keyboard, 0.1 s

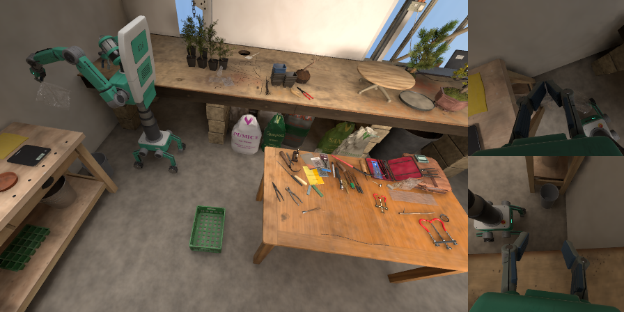R -1228 1042 1916, -18 85 -50, -94 0 35, 59. L -1499 927 1450, -50 85 16, 31 0 95, 3. Base. Camera 2086, 5 78 63, 100 -6 0

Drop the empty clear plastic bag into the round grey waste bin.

L> d1 f20 s2 q1 x2
